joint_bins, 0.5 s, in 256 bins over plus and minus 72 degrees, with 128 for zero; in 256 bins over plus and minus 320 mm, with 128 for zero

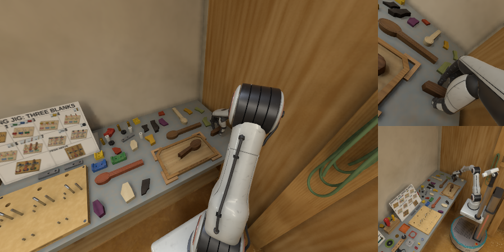R joints 50 26 100 37 45 -98, 548 -392 15, 1 0 -100, 100 2 1, 23, tips 21 35 177, 26 97 178, 5 62 106, -14 57 94, -30 55 85. Torso joints 469. Base. Camera 15 114 672, 66 -36 -66, -48 -88 0

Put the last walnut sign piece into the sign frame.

128 128 128 128 128 128 14 128 132 128 128 126 128 128 128 128 128 128 128 128 128 128 128 128 128 128
